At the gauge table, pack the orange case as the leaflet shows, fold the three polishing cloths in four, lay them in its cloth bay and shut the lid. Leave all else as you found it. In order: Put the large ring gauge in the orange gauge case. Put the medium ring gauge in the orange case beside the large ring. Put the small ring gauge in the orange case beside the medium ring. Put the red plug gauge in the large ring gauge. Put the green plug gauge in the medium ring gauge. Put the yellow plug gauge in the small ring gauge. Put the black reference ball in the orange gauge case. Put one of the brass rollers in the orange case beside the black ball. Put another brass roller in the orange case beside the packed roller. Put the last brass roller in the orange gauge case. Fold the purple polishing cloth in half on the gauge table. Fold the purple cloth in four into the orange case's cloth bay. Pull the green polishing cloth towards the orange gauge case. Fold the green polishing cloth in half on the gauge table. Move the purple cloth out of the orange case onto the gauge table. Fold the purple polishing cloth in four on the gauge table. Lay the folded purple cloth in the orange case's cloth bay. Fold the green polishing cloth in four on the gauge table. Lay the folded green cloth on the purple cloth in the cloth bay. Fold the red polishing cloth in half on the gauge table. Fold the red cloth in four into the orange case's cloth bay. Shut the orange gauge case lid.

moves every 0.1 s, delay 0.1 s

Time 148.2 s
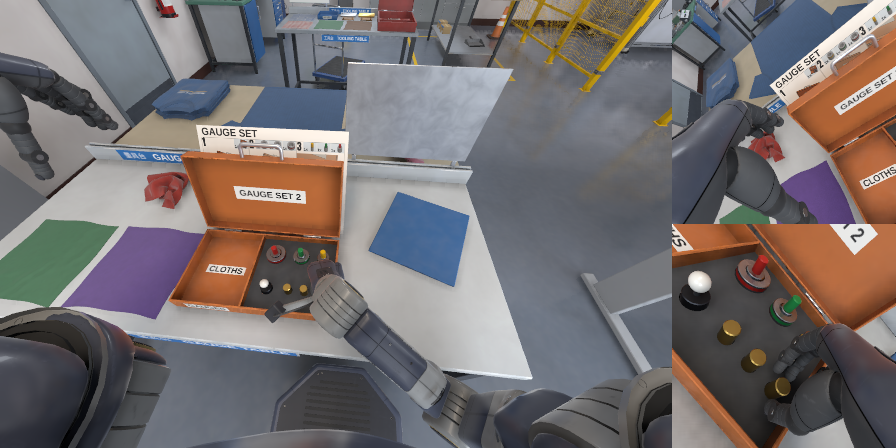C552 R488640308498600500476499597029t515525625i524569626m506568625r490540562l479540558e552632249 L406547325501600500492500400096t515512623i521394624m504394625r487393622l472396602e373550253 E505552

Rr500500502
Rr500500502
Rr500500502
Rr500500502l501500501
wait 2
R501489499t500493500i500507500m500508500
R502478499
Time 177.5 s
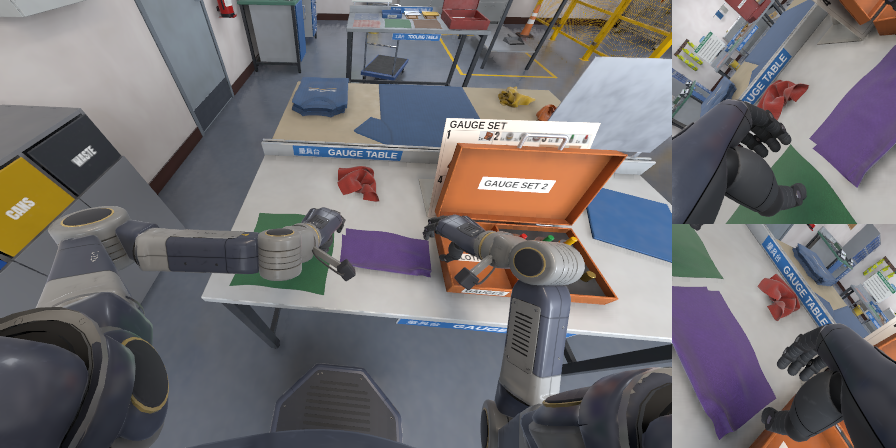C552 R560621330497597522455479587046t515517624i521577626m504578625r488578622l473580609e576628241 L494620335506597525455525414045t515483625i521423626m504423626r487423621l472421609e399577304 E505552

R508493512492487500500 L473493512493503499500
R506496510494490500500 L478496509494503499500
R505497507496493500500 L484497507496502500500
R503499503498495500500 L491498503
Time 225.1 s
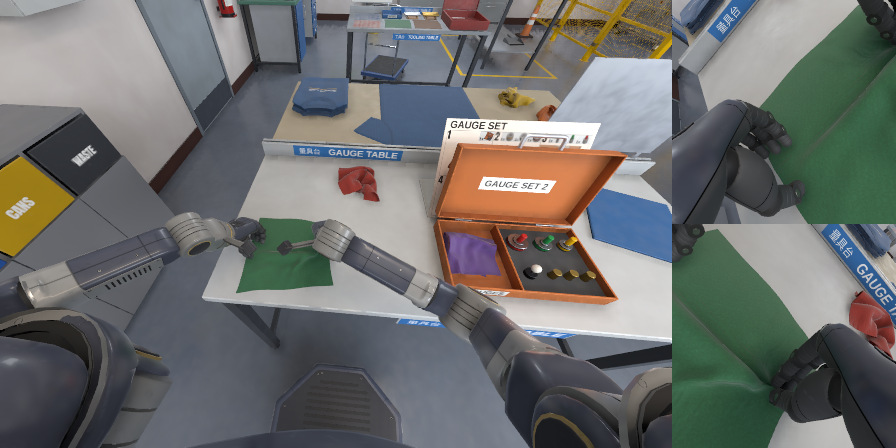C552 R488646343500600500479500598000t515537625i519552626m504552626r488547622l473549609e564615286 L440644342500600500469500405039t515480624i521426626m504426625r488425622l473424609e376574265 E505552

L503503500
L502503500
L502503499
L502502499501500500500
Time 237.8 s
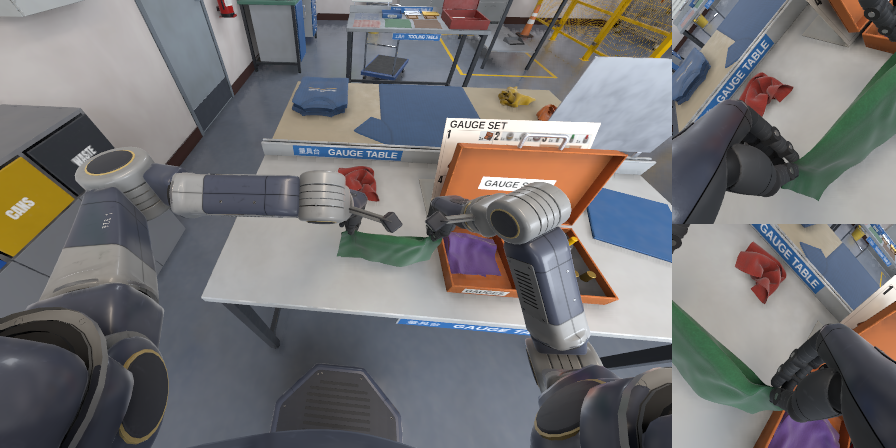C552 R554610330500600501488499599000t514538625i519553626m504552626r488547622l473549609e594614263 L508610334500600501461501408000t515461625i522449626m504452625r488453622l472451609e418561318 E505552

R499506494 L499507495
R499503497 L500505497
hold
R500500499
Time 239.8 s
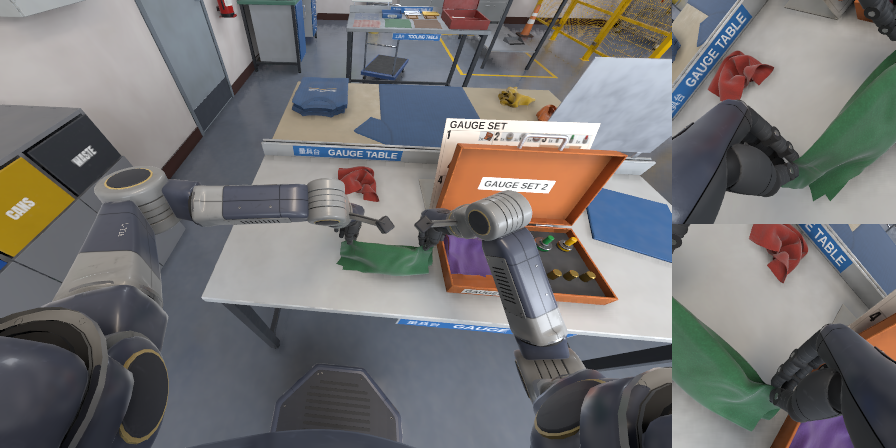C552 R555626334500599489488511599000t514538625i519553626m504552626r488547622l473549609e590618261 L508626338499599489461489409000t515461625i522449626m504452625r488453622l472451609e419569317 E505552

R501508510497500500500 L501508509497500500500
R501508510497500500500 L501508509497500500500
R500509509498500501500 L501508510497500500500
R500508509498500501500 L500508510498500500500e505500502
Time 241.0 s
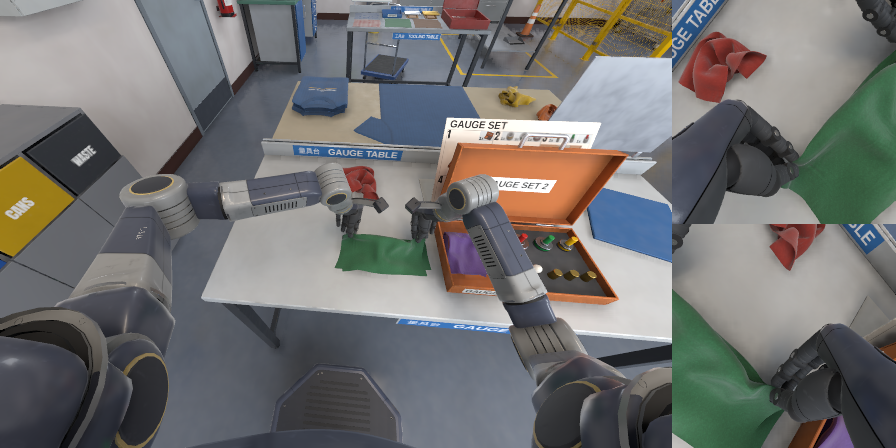C552 R556637348499597476487524596000t514538625i519553626m504552626r488547622l473549609e591613271 L509638352498597475461477411000t515461625i522449626m504452625r488453622l472451609e424574318 E505552

R500507510499500500500 L501507510499500500500
R500506510 L501507510
R501506511 L500506511
R501506511500500500500 L500505511500500500500
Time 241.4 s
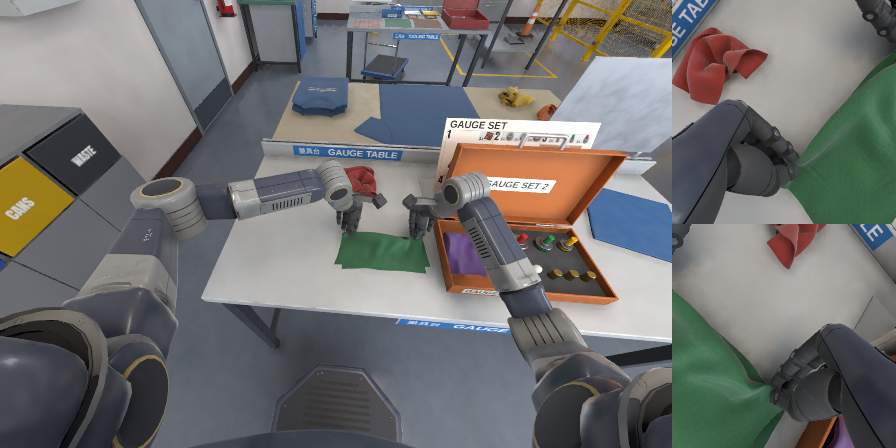C552 R556641353499596473487526596000t514538625i519553626m504552626r488547622l473549609e590611274 L510641357498596473461475411000t515461625i522449626m504452625r488453622l472451609e426576318 E505552

R500505510 L501505511
R500504510 L501504510
R501503509 L501503509e507498502
R501501507500500500500 L500502506
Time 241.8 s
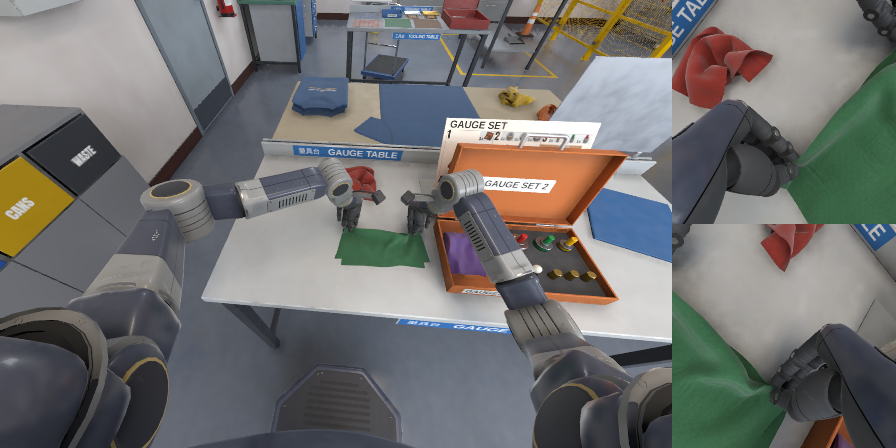C552 R557644358499596473487527596000t514538625i519553626m504552626r488547622l473549609e589610277 L510644362498596473461474412000t515461625i522449626m504452625r488453622l472451609e429577319 E505552

R500500504 L500500504
R499500501
L499499500
hold
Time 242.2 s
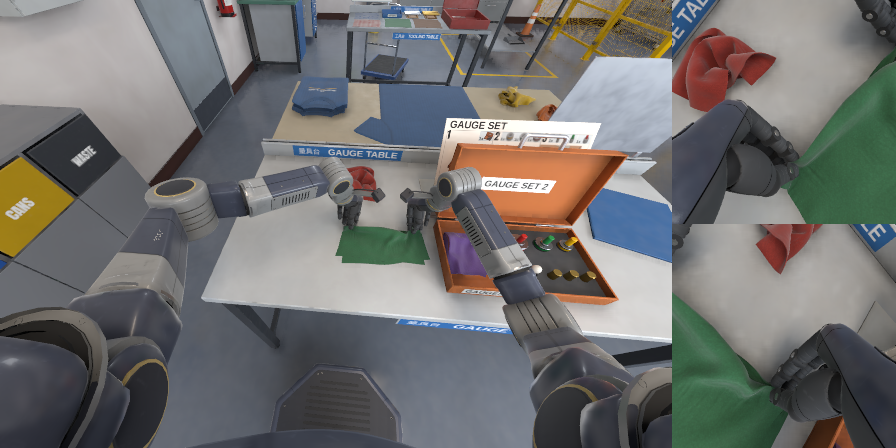C552 R557644360498596473487527596000t514538625i519553626m504552626r488547622l473549609e589609279 L510645364498596473461474412000t515461625i522449626m504452625r488453622l472451609e431577319 E505552

hold
R500499499t504529487i500483493 Lt503470486
Rt503520491i501490495m500496496r499505501l499504500 L500499499t502479491i498510496m500501498r499496500l499496501
R500498500t501503497i501504499m500506498r499514501l499511501 L500498500t501497498i499493501m500491500r499487500l499489501
Rt500491500i501511500m500512500r500516500l500517500 Lt500510499i499487499m500483501r500484500l499484501
R499498500t500487501i500512500m500512500r501511499l500515500 L500498500t500513500i500486499m500484500r501489500l500485500
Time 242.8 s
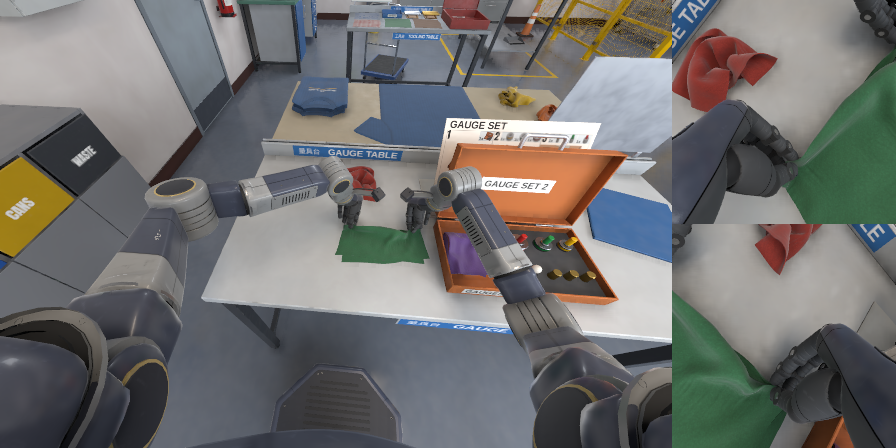C552 R557644361498596473487527596001t515540623i521555625m504556625r487555622l472556610e589608279 L510644364498596473461475411000t515459624i521445626m504447625r487445622l471445610e431577319 E505552

R500498500t500487502i500510500r501508499l501507499 L500498500t500515501i500489499m500489500r500491500l501492499
R500498500t500494501i500504500l500504499 Lt500507501i500495500m500496500l501495499
R500498500m500501500l500502500 L500498500t500501500m500500501
Rl500502500 Li500501500m500501500r500499500
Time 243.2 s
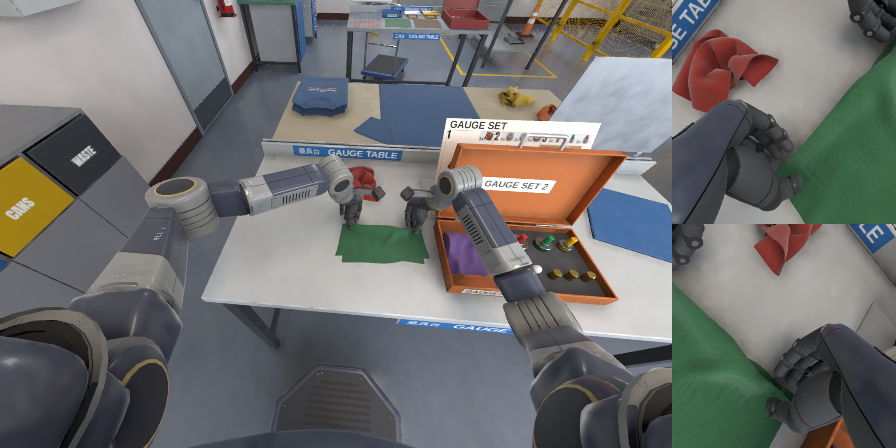C552 R557644361499596473487527596024t515527625i521566625m504566625r488566621l472567609e589608280 L510644365498596473461474411025t515473624i521433625m504433625r487434622l472433609e431576319 E505552

Lt500499500m500501500
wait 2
R500493500t500494500i500506500m500506500r500506500l500506500 L499492499t500506500i500494500m500494500r500494500l500494500
R500486500 L499483500
R499480500 L500478500
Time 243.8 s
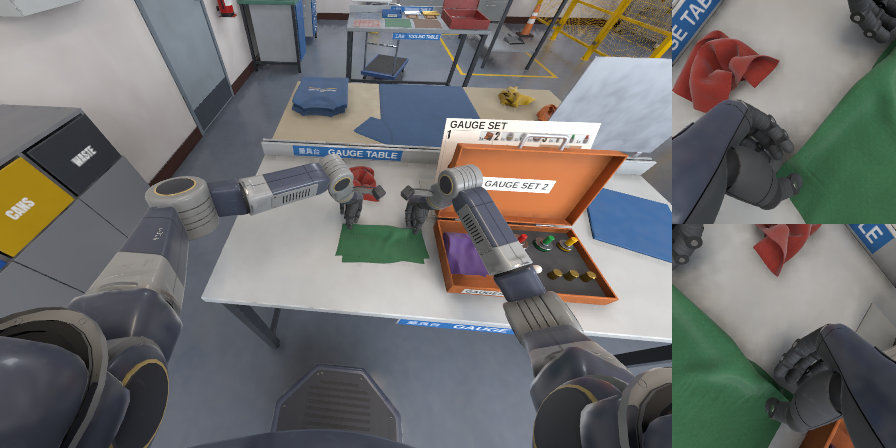C552 R557642361499596473487527595025t515527625i521567626m504567625r488567621l472569609e589608280 L510642365498596473461474412025t515473624i521433625m504433625r487433622l472431609e431576319 E505552

R499478499 L499477499
R501478498501499500500 L496479497501499500500
R502481495502498500500 L491482494502499500500e490489500
R504482490504497500500e509499493 L486484490504499500500
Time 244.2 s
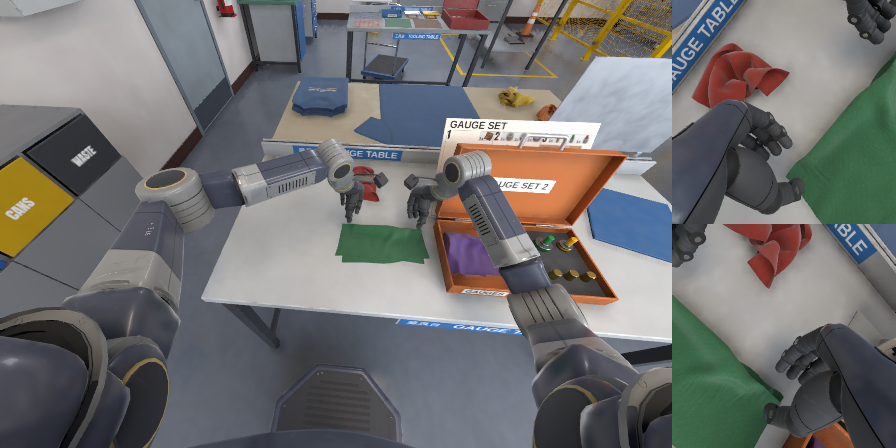C552 R557634361499596473487526596035t515522625i521572626m504572625r488572621l472574609e590605282 L510633365498597474462475411035t515478624i521428625m504428625r487428622l472426609e429572320 E505552

R507482485506495501500e511503486 L481486486506498500500
R509484480509493501500e510509478 L477488483509497500500
R510486477510492501500 L473490481510497499500
R511489476510492500500 L472493480510497499500
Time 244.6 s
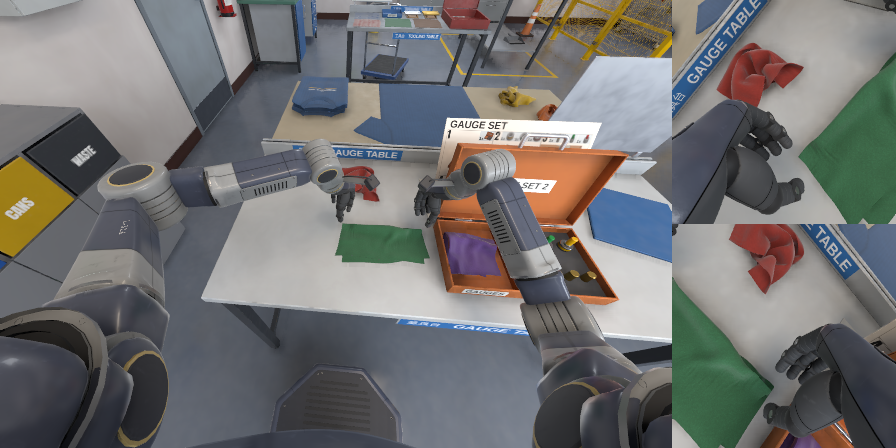C552 R560626356499599483479517596036t515521625i521572626m504572625r488572621l472574609e595606276 L502627360499599483464484408035t515478624i521428625m504428625r487428622l472426609e418568317 E505552

R510492478510492500500 L474495481509497500500
R508495482508493501500 L479498484507498500500
R506497487505495501500 L485499488505498500500
R503498493 L493500494
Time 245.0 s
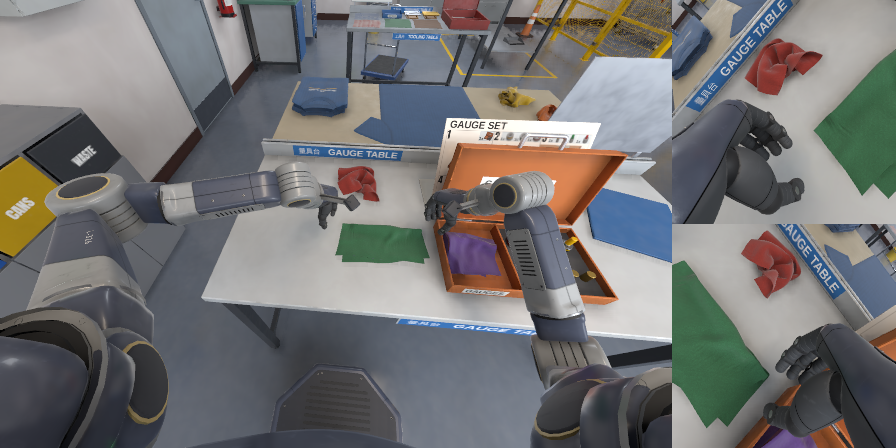C552 R565622347500600498468502595036t515521625i521572626m504572625r488572621l472574609e596613263 L491624353500600498468498405035t515478624i521428625m504428625r487428622l472426609e405568311 E505552

L498500498
R500500500500500500500 Le500496501
hold
hold
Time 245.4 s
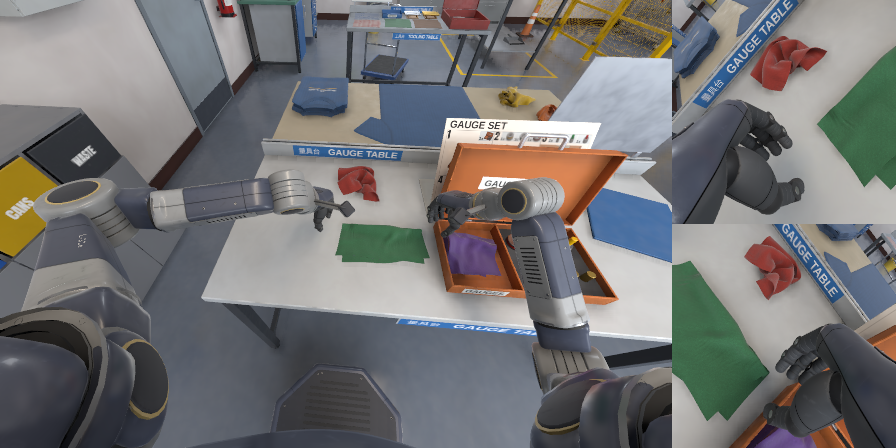C552 R566622346499600500466500594036t515521625i521572626m504572625r488572621l472574609e595614261 L489625352500600499469499405035t515478624i521428625m504428625r487428622l472426609e404568309 E505552

hold
Lt500504501i500495501m500504498r500501499
Lt500514502i498484502m501517487r501513493l502506499
Lt500525501i496476501m501526469r502529475l505523490
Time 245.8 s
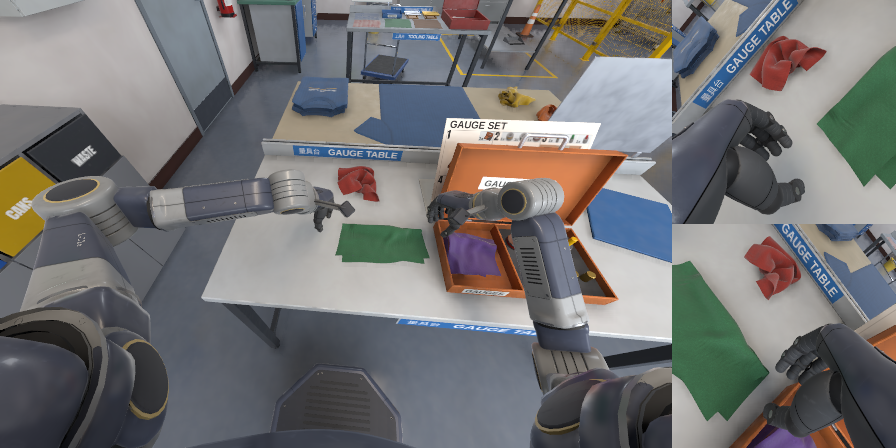C552 R566622346499600500466500594036t515521625i521572626m504572625r488572621l472574609e595614261 L489625352500600499469499405037t515480625i521426626m504430624r487428621l472426609e404568309 E505552

Lt501528498i495472497m502524460r502531456l507533472
Lt500522496i496481496m501511467r502518458l505527458
Lt500512497m501503479r501505472l502512463
Ll501503480
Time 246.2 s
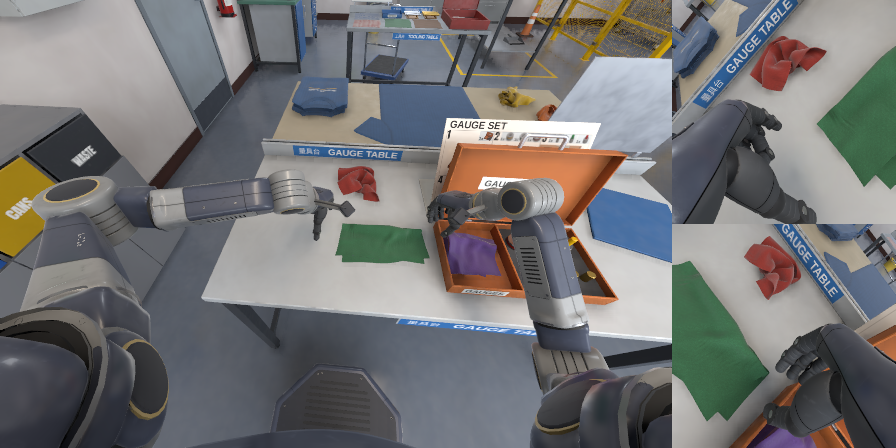C552 R566622346499600500466500594036t515521625i521572626m504572625r488572621l472574609e595614261 L489625352500600499469499405068t515509624i516396624m506457582r490461576l479461575e404568309 E505552

Lm500500495r500500497l500500495
Lr500499496l500500496
Ll500499497
Rt500496500i499506501m500495497r500499500
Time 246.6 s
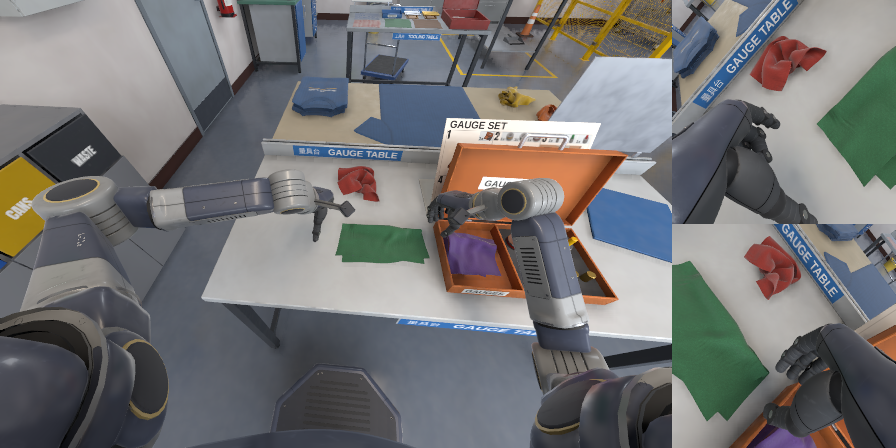C552 R566622346499600500466500594036t515521625i521572626m504572625r488572621l472574609e595614261 L489625352500600499469499405072t515513623i515395624m506456575r490460568l479461562e404568309 E505552

Rt500485501i498517502m501482485r500486493l502493499 Lr500500499l500500499
Rt500474500i496526500m502472465r501473476l505476489
Rt500473499i495524498m502477458r502471457l507466470
Rt500479497i496518496m501491469r501482455l505472458
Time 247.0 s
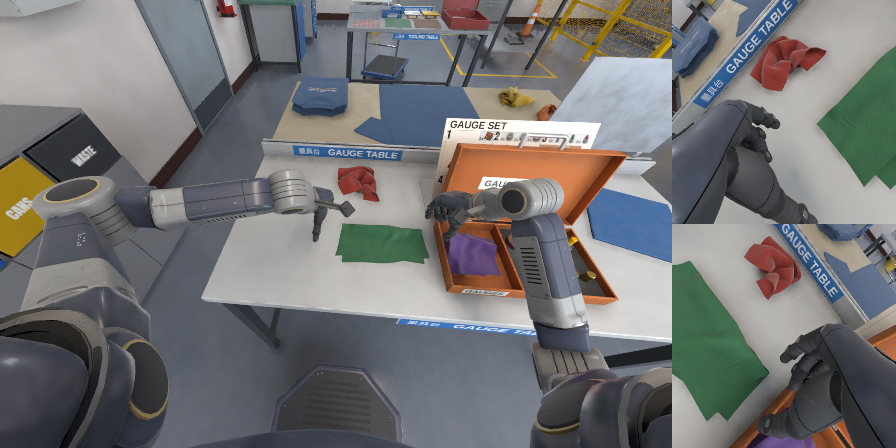C552 R566622346499600500466500594052t515503626i518593627m505548601r489551606l476558604e595614261 L489625352500600499469499405072t515512623i515395624m506456575r490460566l478461560e404568309 E505552

Rm501499482r501494469l502488464
Rl500498481
Rm500499496r500500495l501500494
Rl501500498
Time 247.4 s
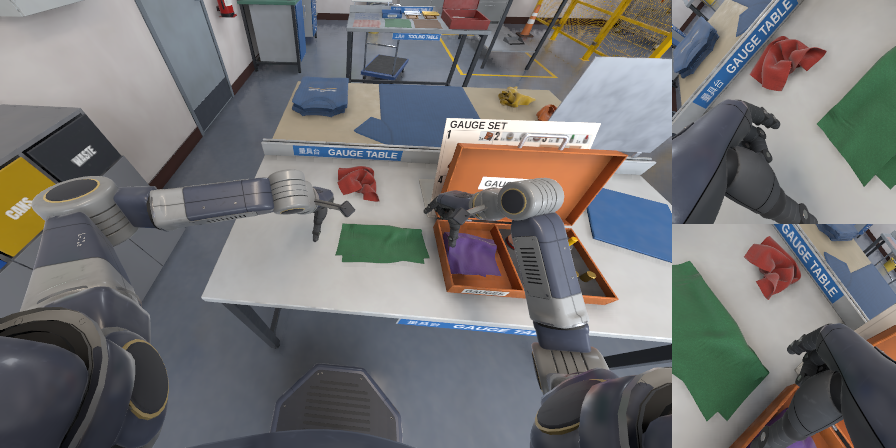C552 R566622346499600500466500594071t515488623i515604624m506544575r490540567l479538563e595614261 L489625352500600499469499405072t515512623i515395624m506456575r490460566l478461560e404568309 E505552

Rl501500498
hold
hold
hold
Rl500501499
hold
hold
Rl500500499
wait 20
Rt501501500i500499500 L500500499500501500500t500497501i500502501
R499501498500502500500t501509501i500491501 L502500497500503500500t500486502i500516502
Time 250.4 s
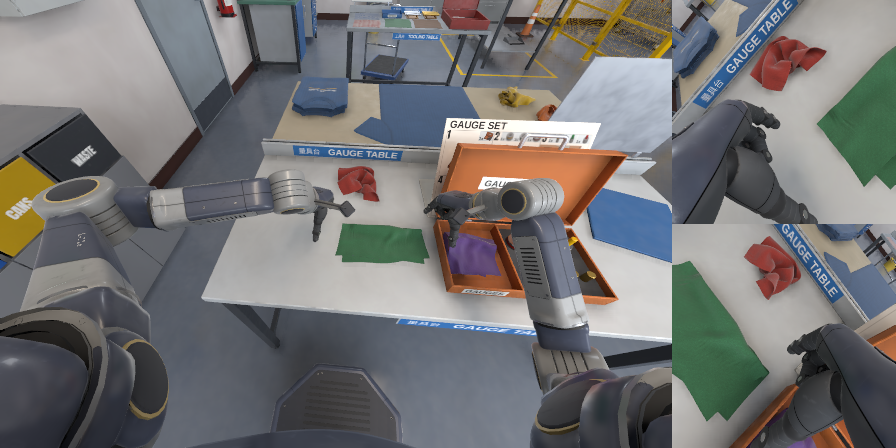C552 R566622346499600500466500594071t515488623i515603624m506543575r490540566l478539560e595614261 L490625352500600499469499405072t515512623i515395624m506456575r490460566l478461560e404568309 E505552

R499502498500504499500t500511501i500488501 L503500496500506500500t500484502i500518502
R499504498500505499500t500516501i500491500 L505500494501510500500t500487500
R499505498500506500500t500514500 L507500492501513500500t500491499i500510499
R499506497500507500500t500513500i500494499 L507501492500513500500t500491500i500511500
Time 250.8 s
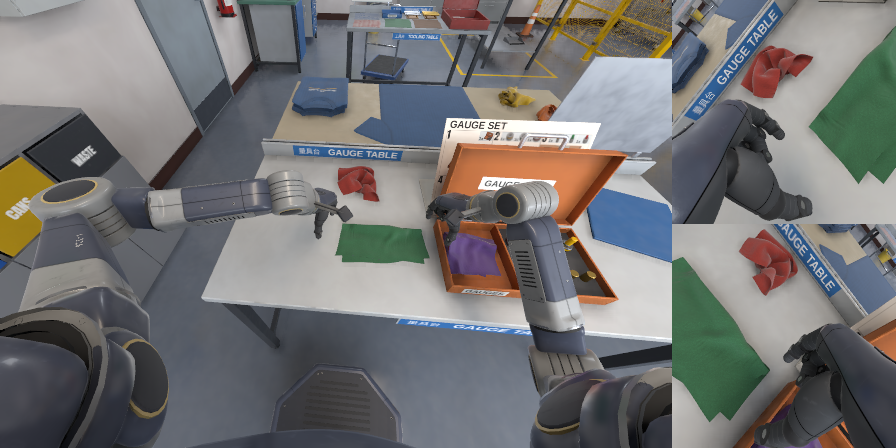C552 R566624346500600500472500596050t515501624i515590626m506543575r490540566l478539560e594615260 L491625350500600500458500409047t515496625i515412626m506456575r490460566l478461560e403568309 E505552

R499506497500507500500t500514500i500491499 L507501492500513500500t500486500i500512500
R499506498501506500500t500513500i500490499 L507501492500513500500t500488500i500512500e499496500
R499507498501506500500t500511500i500489500 L508502493500514500500t500490500i500505500e498496500
R499507498500505499500t500509500i500488500 L508502493500514499500t500492500i500505500e500498500
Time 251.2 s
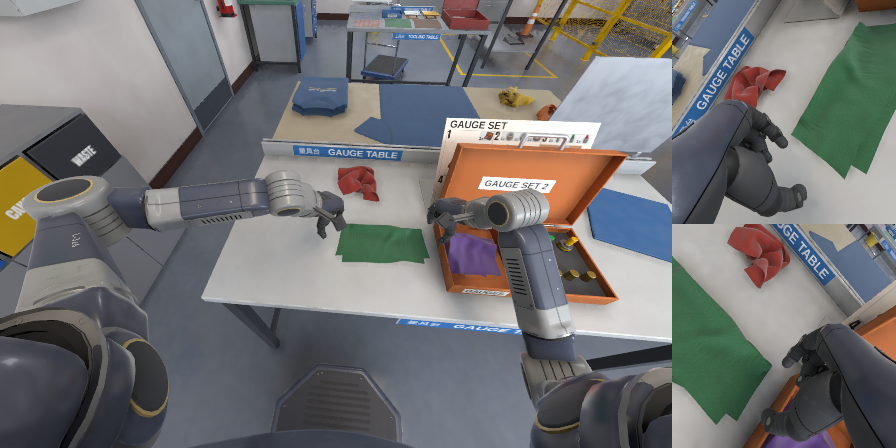C552 R565627345500600500482500598030t515517624i515581625m506543575r490540566l478539560e592618258 L495625347500600500440500420026t515483624i515426625m506457574r490460566l478461560e402567308 E505552

R499507498500505499500t500500499i500496500m500500499 L507502493500513499500t500500499i500504500
R499507498500505500500t501510498i501488498m500500497r500501498l500501498 L506503494500513500500t501491498i501514497m500500498r500500498l501500498
R499507498500504500500t500502500i500496500m501500500r501500500l501500500 L507504493500513500500t500499500i499502500m501500500r500500499l501500500
R499507498500504500500t500508499i500491499m500500499r500500499l501500499 L508504493500513500500t501488498i501509497m500500498r500500498l501500499
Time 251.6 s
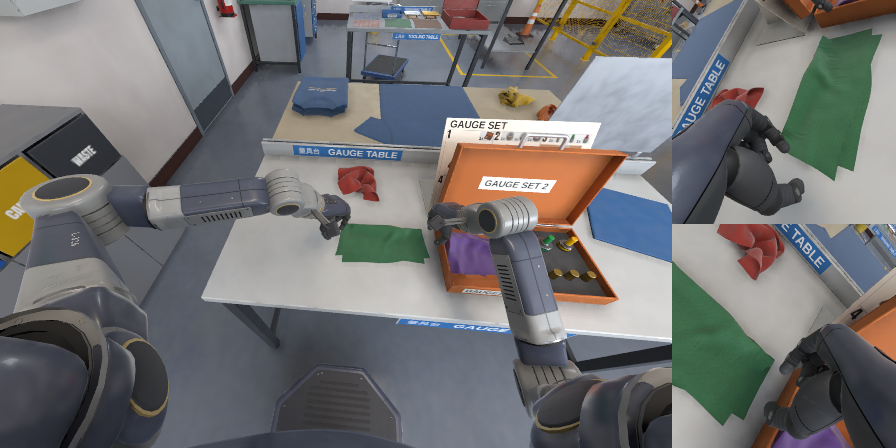C552 R565630344500600500489500599017t516525623i516570624m506543573r490540565l478539559e589620256 L498627344500600500425500434016t515476623i516435624m506457573r490460565l479461559e402566308 E505552

R500507498500504500500t499498501i499502501m500500502r500500501l501500501 L507504493500513500500t500501501i499495501m500500501r500500501l500500501
R500508499t500506499i500494499m500501500l500500499 L507505493500513500500e502500502
R500508499500502500500t500496501i500503501m500500501r500500501l500500501 L507505493500514499500e505500503
R499508499500502500500t500497501 L507505494500514500500
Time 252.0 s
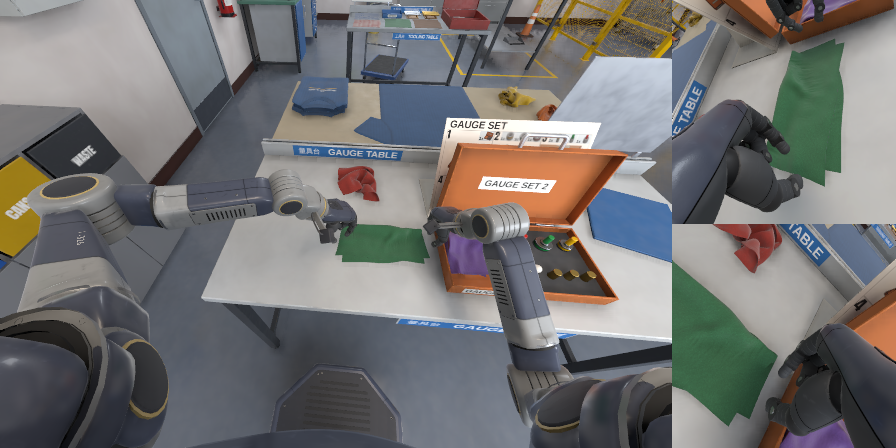C552 R565634344500600500494500600011t515528623i515566625m506543574r490540565l479539559e586622254 L502629341500600500413500451015t515475624i515432625m506457574r490460566l479461560e403566309 E505552

R500508499500502500500m500500501 L507506494500513500500
R500509499e498501496 L507507494500513500500
R500509499500501500500e498501496 L506507494501513500500
R500509499500502499500e496503496 L506507494500513500500
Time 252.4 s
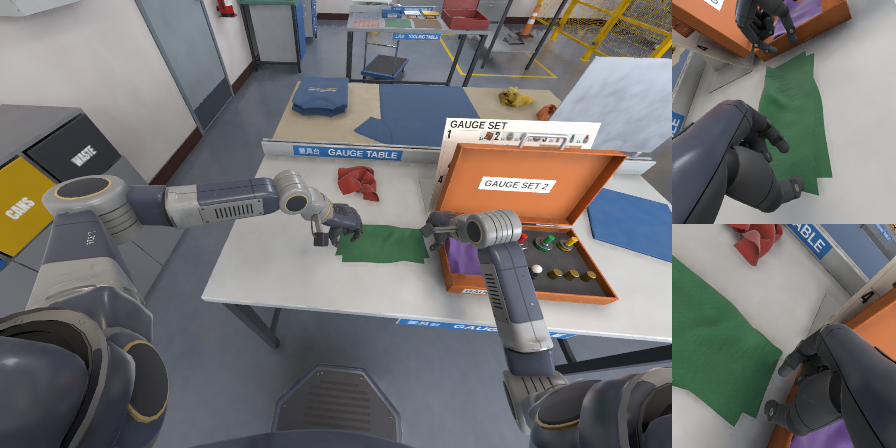C552 R565638344500600500496500600017t515524625i516569626m506543574r490540566l479539560e585623252 L505632339500600500405500470017t515476624i515431625m506457574r490460566l479461560e406568311 E505552

R499509499e495503496 L507508494500514500500
R499509499501501500500e495503496 L507512495500514500500
R500509499 L506517494500513500500
R500508499500501500500 L505519495500512499500
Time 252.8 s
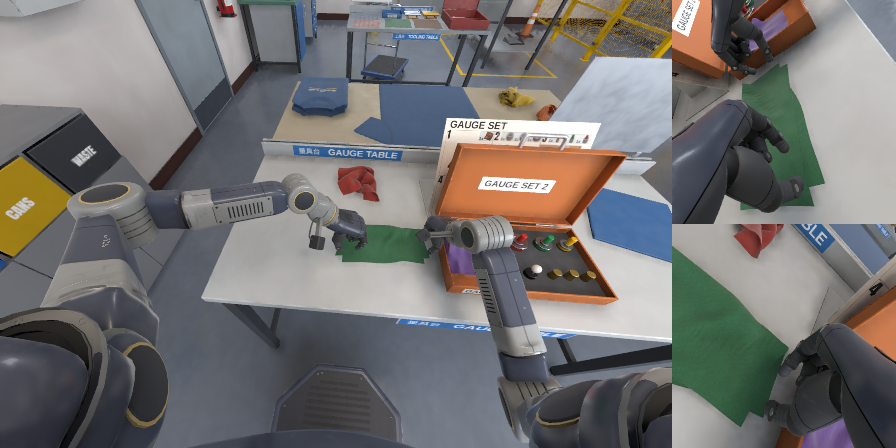C552 R565642344501600500499500600017t515524625i516569626m506544574r490540566l479539560e582625250 L508637337500600500400500490017t515476624i515431625m506457574r490460566l479461560e409572312 E505552

R500507499 L505519496500510500500
R500506499 L504515497501508500500
R500504499 L502510498501505500500
L501505498500502500500e503501501
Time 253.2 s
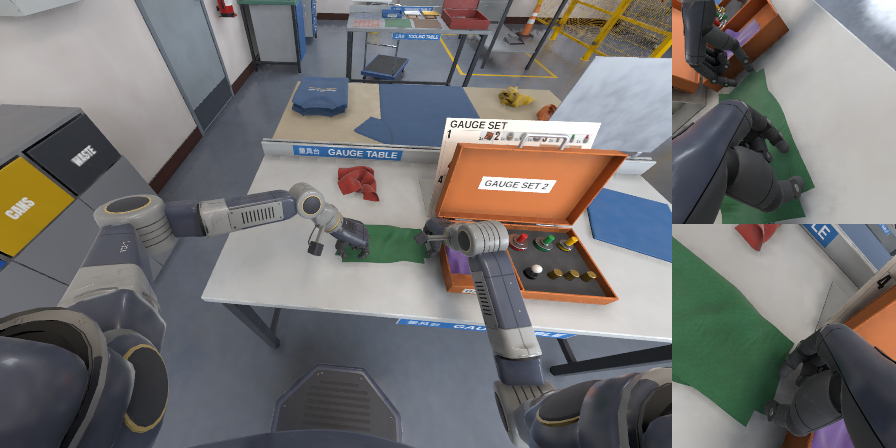C552 R565645344501600500499500600017t515524625i516569626m506544574r490540566l479539560e580626249 L510645336500600500400500504017t515476624i515431625m506457574r490460566l479461560e413579312 E505552

hold
hold
hold
R500500499 L499500499
R500501499 L499502499
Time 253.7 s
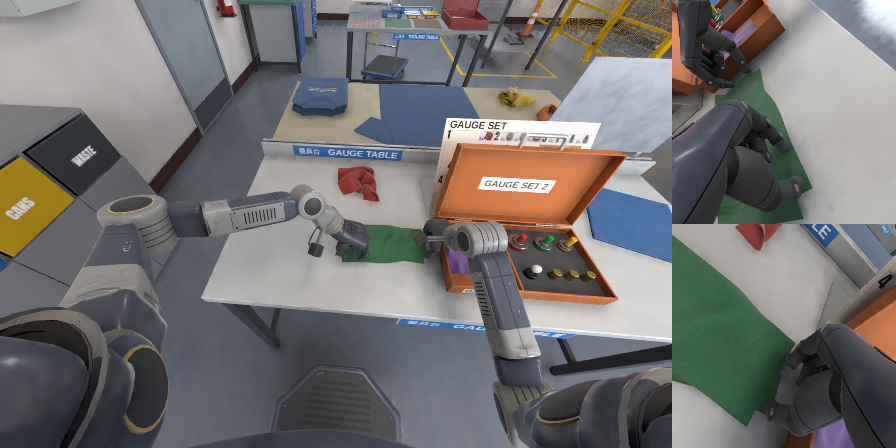C552 R565646344501600500499500600017t515524625i516569626m506544574r490540566l479539560e580626248 L510646336500600500400500505017t515476624i515431625m506457574r490460566l479461560e413580312 E505552

R499502499 L500503499
L500503500
R500501499 L500504499
Lt499500500
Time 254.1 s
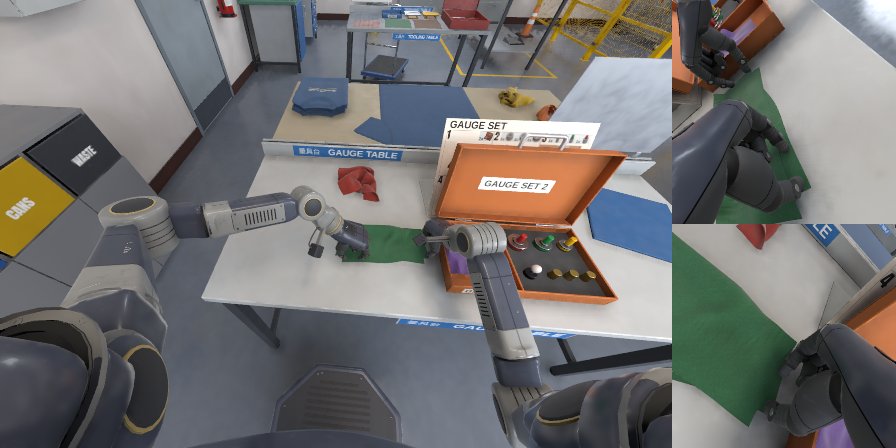C552 R565646344501600500499500600017t515524625i516569626m506544574r490540566l479539560e580626248 L510647336500600500400500505017t516476624i515431625m506457574r490460566l479461560e414580312 E505552

R500502500
R500503500 Li499499501
Ri499500500 L499503499t499499500
Li499498501
Li500498500
hold
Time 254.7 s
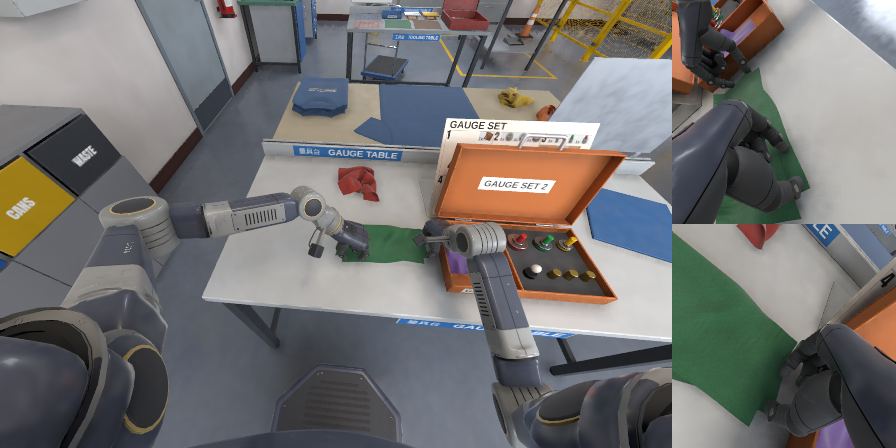C552 R565647345501600500499500600017t515524624i515569626m506544574r490540566l479539560e580626249 L510647336500600500400500505017t515476624i515432626m506457574r490460566l479461560e414581313 E505552

Ri500501500 Li500498500
hold
hold
Li500498500
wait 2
Rt500499500 Li500498501
Rt500505500i500495500 Lt500496500i500503500
Li500504500
Ri500495500 Lt500496500i500505500
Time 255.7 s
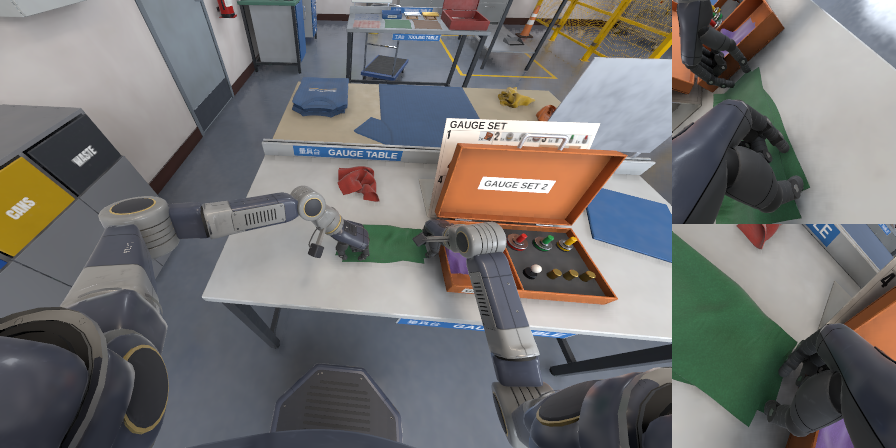C552 R565647345501600500499500600017t515524624i515569625m506544574r490540566l479539560e580626249 L510647336500600500400500505016t515475624i515431625m506457574r490460566l479461560e414580312 E505552

Rt500505500i500494500 Lt500496500
Rt500505500i500495500 Lt500496500i500505500
R500502500i501494500 Lt500496500i500506500
Rt500505500i501494500 Lt500496500
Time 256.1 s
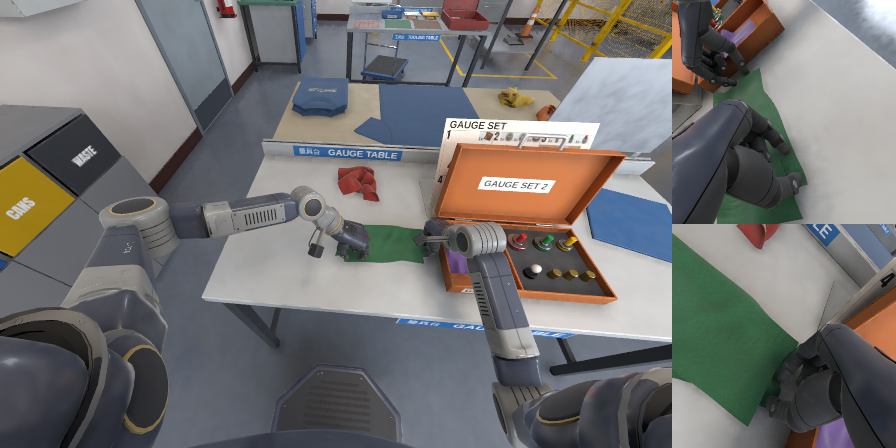C552 R565647345501600500499500600007t515530625i515561626m506544574r490540566l479539560e580626249 L510647336501600500400501505009t515470624i515435626m506457574r490460566l479461560e414581312 E505552

Rt500505500i501494500 Lt500496500i501507500
Rt500505500i501494500 Lt500496500i500503499
R500503499t500505500i501494500 Lt500496500
Rt499506500i500494499 Lt500496500
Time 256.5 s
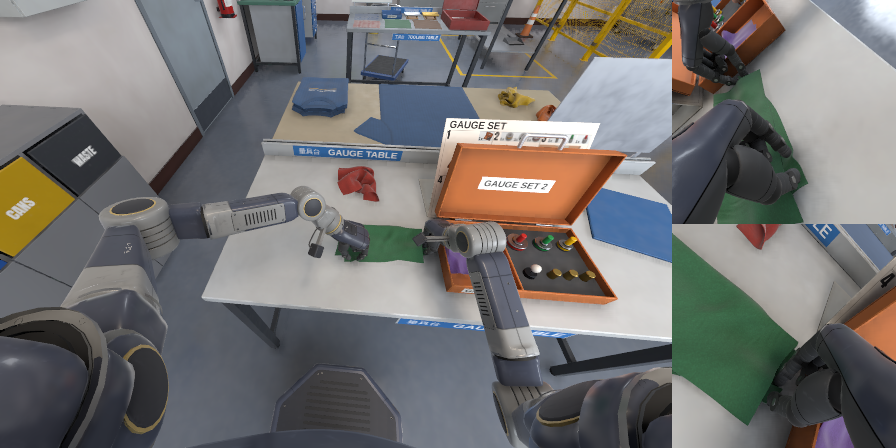C552 R565647345501600500499500600000t516534625i516556626m506544574r490540566l479539560e580626249 L510647336501600500400501505004t515466624i515437626m506457574r490460566l479461560e413581312 E505552

Rt499506500i501494499 Lt500496500
Ri501494498 Lt500496500i500502500
R501502500t500513496i502487496m500500499r500500499l500500499 Lt500495500i500502500
Rt502524490i504477490m500500497r500500497l500500497 Lt500495500
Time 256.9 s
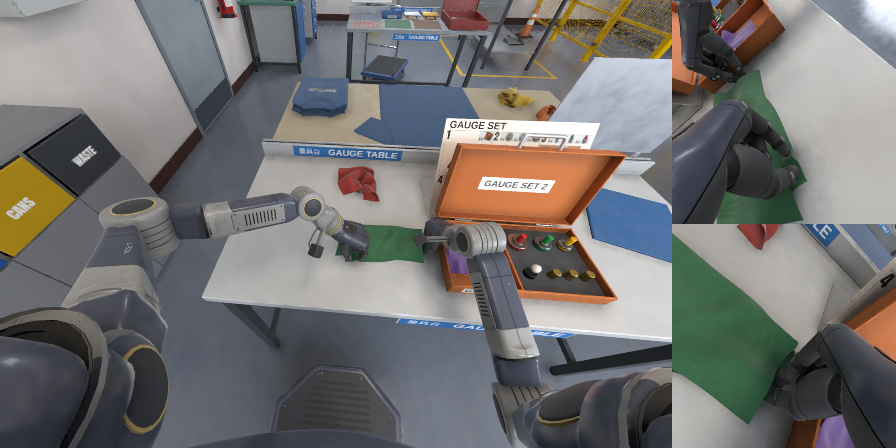C552 R565646345500600500499500600000t516537626i517552626m506544574r490540566l479539560e580626249 L510647336501600500400501505001t515463625i515436626m506456574r490460566l479461560e414581312 E505552

Rt503533485i506470484l501500497 Lt500494500
Rt503532485m500500497r500500497 Lt500494500
Rm500500497r500500497l501501497
R500503499m500500497 Li501504499
